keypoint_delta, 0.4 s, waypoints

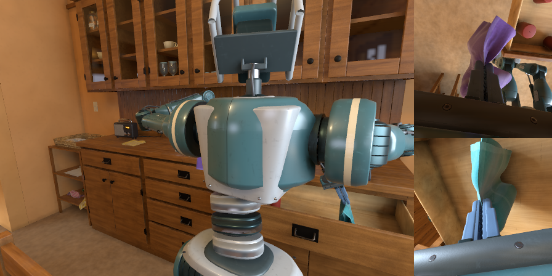R 556 453 858, 38 90 -21, -79 43 44, 3. L 0 229 1091, 1 100 -1, 82 -1 -58, 2. Base. Camera 599, -1 20 98, 100 3 0

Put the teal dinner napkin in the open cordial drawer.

R377550570492504503499500500 L500500500497500502504499497 B500500500
